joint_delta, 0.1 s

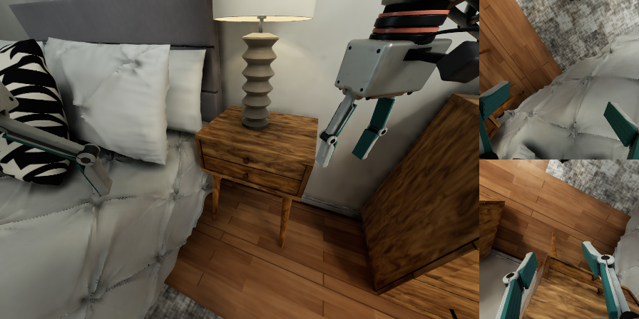R joints 163 60 -77 123 -119 146 -162, 522 -317 265, 0 -2 -100, 13 99 -2, 76. L joints 165 36 -84 108 163 -128 123, 582 165 270, 0 0 -100, 0 100 0, 144. Torso joints 12. Camera 365 -32 451, 72 -30 -62, -38 -92 0

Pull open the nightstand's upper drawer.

R439441490446435444603480 L529554464517509504454500
